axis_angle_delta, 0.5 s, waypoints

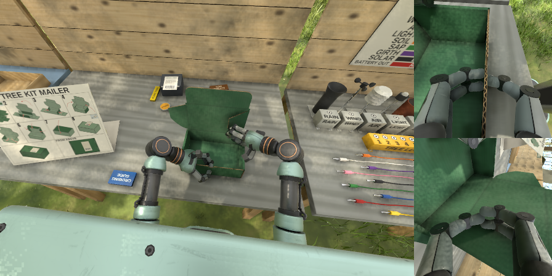R 504 -33 126, 48 78 -39, 1 45 90, 0, tips 0 -6 129, 12 3 130, -12 3 129. L 380 22 38, 2 -77 -63, -100 -2 -1, 0, tips 0 11 129, 12 -4 129, -12 -4 128. Base. Head 7 56. Camera 118 9 661, 55 7 -83, 12 -99 0

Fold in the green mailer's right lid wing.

right position: 2.1 0.6 0.0; rotation: 0.53 -0.42 -0.74 2.5; thumb: 0.0 0.1 0.0; index: 0.0 0.0 0.0; middle: 0.0 -0.1 0.1
left position: -0.2 -0.1 -1.2; rotation: -0.93 0.37 -0.06 1.5; thumb: 0.0 -1.4 -0.9; index: 0.0 1.0 -0.5; middle: 0.0 0.8 -0.4
base: 0.0 0.0 0.0
head: -0.1 0.0
